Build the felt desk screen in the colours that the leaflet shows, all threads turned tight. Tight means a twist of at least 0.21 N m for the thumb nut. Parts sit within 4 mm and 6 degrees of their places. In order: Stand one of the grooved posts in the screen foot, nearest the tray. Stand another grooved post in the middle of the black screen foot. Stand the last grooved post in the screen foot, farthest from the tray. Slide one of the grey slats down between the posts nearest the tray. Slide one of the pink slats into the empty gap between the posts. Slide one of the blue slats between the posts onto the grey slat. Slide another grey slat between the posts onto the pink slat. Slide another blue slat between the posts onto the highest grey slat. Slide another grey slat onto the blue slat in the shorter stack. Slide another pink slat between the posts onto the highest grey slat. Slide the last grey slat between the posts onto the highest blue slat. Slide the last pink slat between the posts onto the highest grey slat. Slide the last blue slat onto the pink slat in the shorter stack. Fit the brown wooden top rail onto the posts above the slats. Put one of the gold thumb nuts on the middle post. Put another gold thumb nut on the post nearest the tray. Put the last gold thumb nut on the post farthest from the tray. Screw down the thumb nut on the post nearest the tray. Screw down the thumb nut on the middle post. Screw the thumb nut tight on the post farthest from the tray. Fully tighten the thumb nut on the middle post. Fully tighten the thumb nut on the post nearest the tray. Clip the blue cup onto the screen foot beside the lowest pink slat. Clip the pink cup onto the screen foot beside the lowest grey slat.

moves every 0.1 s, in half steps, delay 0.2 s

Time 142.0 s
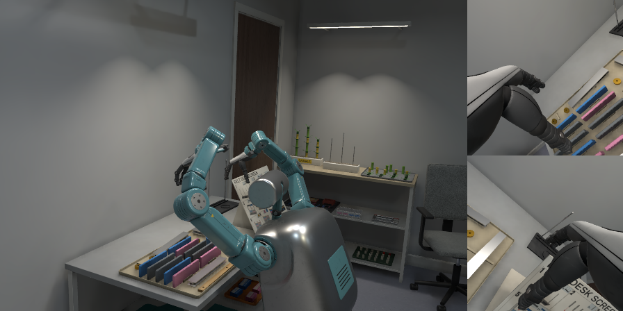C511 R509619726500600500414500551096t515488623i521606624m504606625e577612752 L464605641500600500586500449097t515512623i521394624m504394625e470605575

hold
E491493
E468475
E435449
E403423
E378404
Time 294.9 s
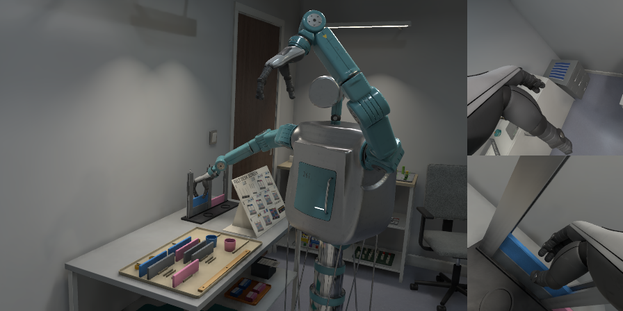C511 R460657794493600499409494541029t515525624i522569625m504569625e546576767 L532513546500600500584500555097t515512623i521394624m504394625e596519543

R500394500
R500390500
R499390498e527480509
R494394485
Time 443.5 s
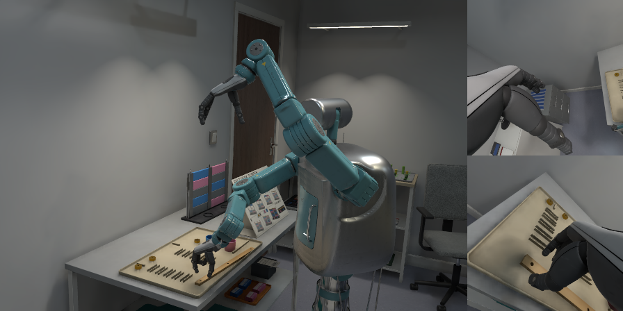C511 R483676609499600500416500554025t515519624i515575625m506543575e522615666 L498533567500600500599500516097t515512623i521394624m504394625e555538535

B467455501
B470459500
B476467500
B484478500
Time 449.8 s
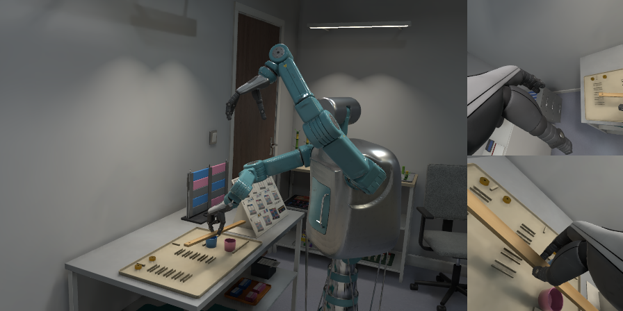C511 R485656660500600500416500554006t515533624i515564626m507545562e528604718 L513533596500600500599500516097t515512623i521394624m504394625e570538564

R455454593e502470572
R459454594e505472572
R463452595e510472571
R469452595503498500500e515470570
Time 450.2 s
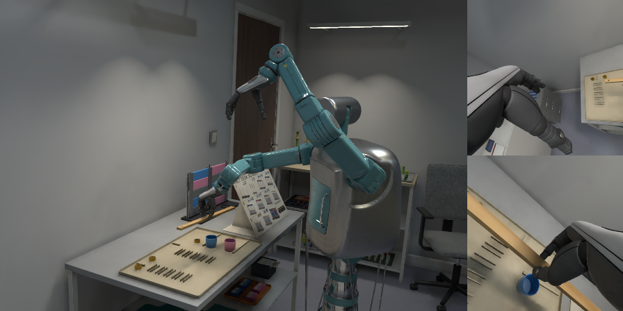C511 R475646680500600501416500554006t515533624i517564626m507545562e528598734 L513533596500600500599500516097t515512623i521394624m504394625e570538564

R473450597
R477450598
R482450599
R487450599501500499500
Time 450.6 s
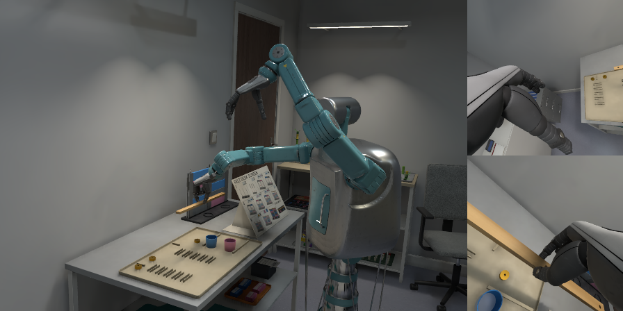C511 R469635700500600502415499553006t514533624i517564626m507545562e532592748 L513533596500600500599500516097t515512623i521394624m504394625e570538564

R490450599t503518494
R492452601501498499500e535474556
R494454603e536470555
R497458603t504518494
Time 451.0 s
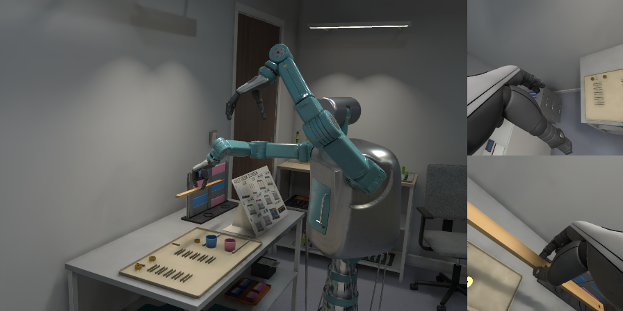C511 R466625722501600502415500553006t514533624i517564626m507545562e539587761 L513533596500600500599500516097t515512623i521394624m504394625e570538564

R499462605503500500500
R500464606
R502470607503498500500
R503474609
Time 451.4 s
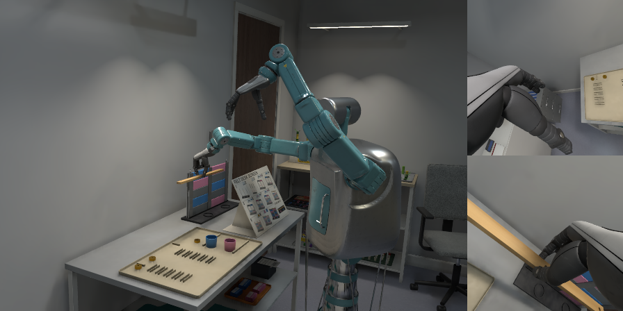C511 R465615747501600504415499552007t516532624i517563626m507545562e547583771 L513533596500600500599500516097t515512623i521394624m504394625e570538564

R504476610
R507480610
R507482610503498500500
R509484612e526486519
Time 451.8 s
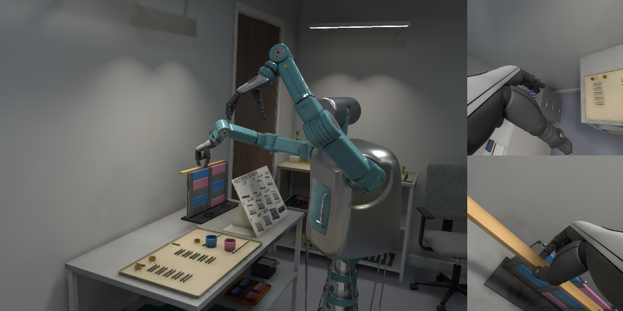C511 R466610770501600504414499551007t516532624i517563626m507545562e554582777 L513533596500600500599500516097t515512623i521394624m504394625e570538564

R509486612
R509486609503498500500
R509488606
R507492590
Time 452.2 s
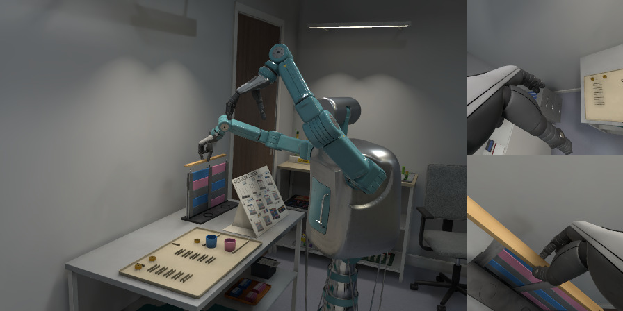C511 R468607791502600505413499550007t516532624i517563626m507545562e558580780 L513533596500600500599500516097t515512623i521394624m504394625e570538564

R505500569
R502512541t504519494
R500522517
R499518504
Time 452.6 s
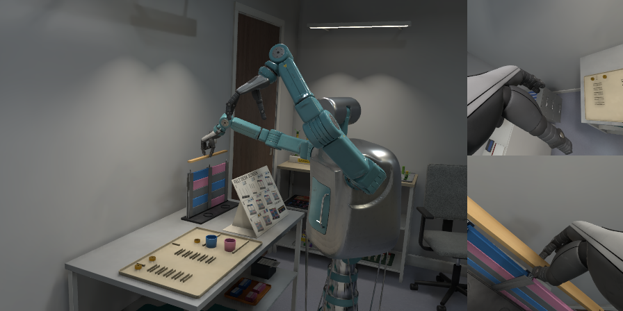C511 R469607809502600506413499549007t516532624i517563626m507545562e558579780 L513533596500600500599500516097t515512623i521394624m504394625e570538564

hold
hold
hold
R501508501501500499500
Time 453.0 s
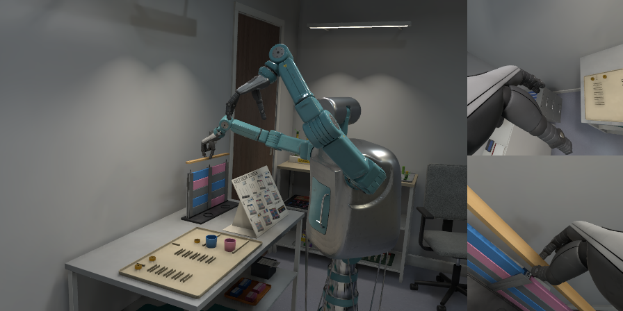C511 R469610810502600506413499549007t518533624i517564626m507545562e558580780 L513533596500600500599500516097t515512623i521394624m504394625e570538564

R501516501
R501520501501498499500
R501522501
R503522503
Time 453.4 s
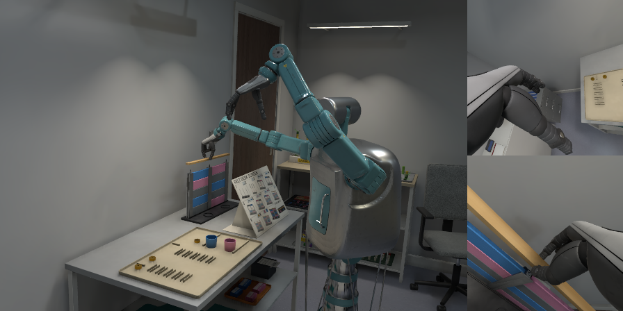C511 R469612810503600507413499549007t518533624i517564626m507545562e559581781 L513533596500600500599500516097t515512623i521394624m504394625e570538564

R501520501
R501512501
hold
hold
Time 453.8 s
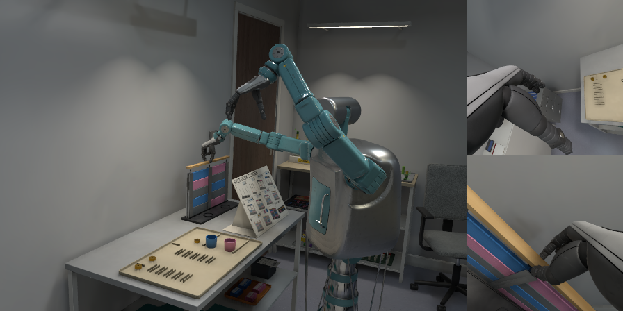C511 R470616811503600507413499549007t518533624i517564626m507545562e560582781 L513533596500600500599500516097t515512623i521394624m504394625e570538564

hold
R500500500501500499500
R500502500501498499500
R499504499
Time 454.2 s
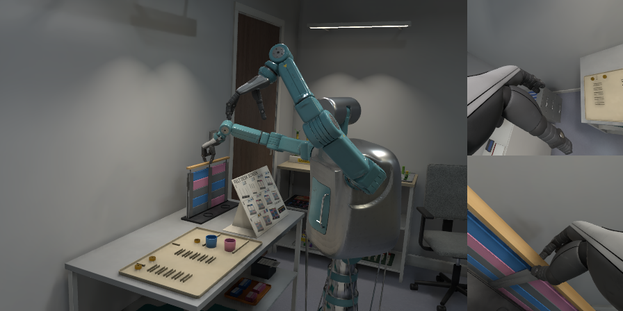C511 R470616811503600508413499549007t518533624i517564626m507545562e560582781 L513533596500600500599500516097t515512623i521394624m504394625e570538564

R500508500
R500510500
R500510500
R500510500t501518494
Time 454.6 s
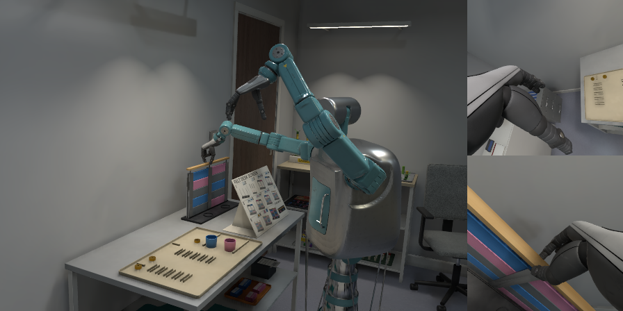C511 R470618811503600508412499548007t518533624i517564626m507545562e560583781 L513533596500600500599500516097t515512623i521394624m504394625e570538564

R500508500
R500506500
R500502500
hold
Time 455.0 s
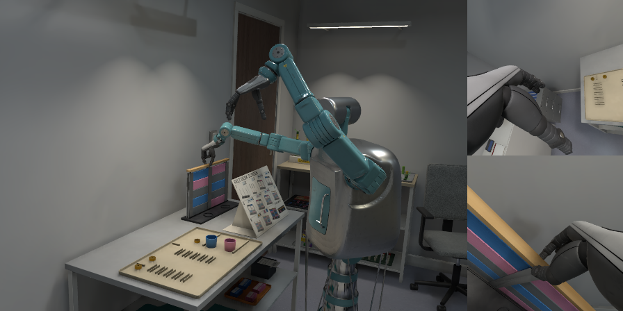C511 R470620811503600508412499548007t517532624i517564626m507545562e560583781 L513533596500600500599500516097t515512623i521394624m504394625e570538564

hold
R500504500
R500508500
R500510500
R500508500
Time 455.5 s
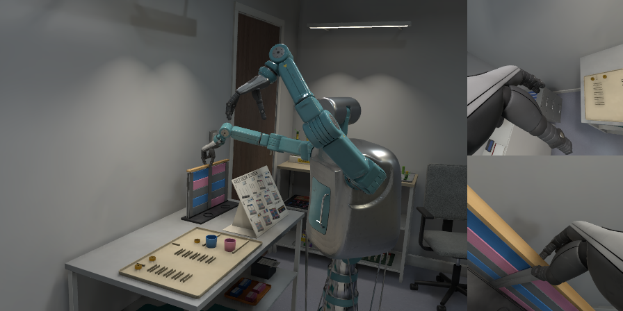C511 R470621811503600508412499548007t517532624i517564626m507545562e560584782 L513533596500600500599500516097t515512623i521394624m504394625e570538564

hold
hold
hold
R500500500t500509498i500490497
Rt499500500i500499500
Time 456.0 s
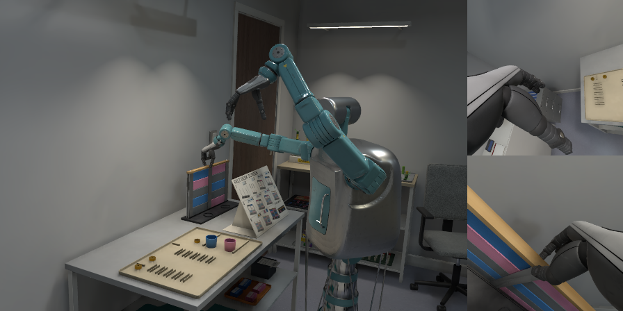C511 R470622811503600508412499548007t517532624i517564626m507545562e560584782 L513533596500600500599500516097t515512623i521394624m504394625e570538564

Rt500499500i500501500
Rt501499500i501502500
Rt501499500i501502500
Rt500498500i500503500
Rt499490500i499508500m500499504
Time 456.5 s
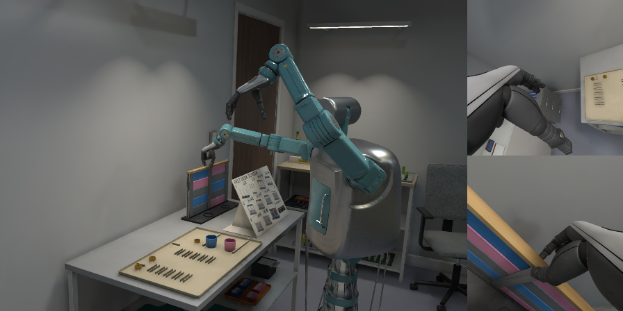C511 R470622811503600508412499548010t517530625i517566626m507545562e560584782 L513533596500600500599500516097t515512623i521394624m504394625e570538564

Rt498488500i498509500m500499506
Rt498491500m500501507
Rm500500506
Rm500500506
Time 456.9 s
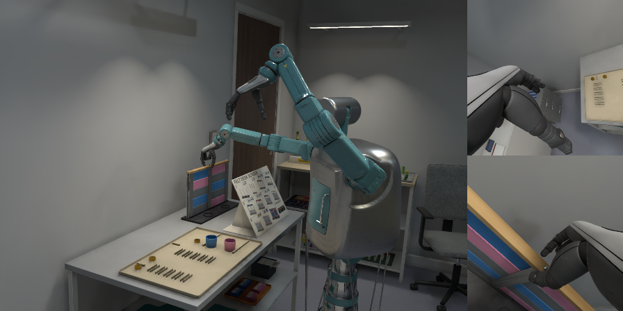C511 R470622811503600508412499548025t516519625i516575626m507544569e560584782 L513533596500600500599500516097t515512623i521394624m504394625e570538564

hold
hold
hold
R500496500
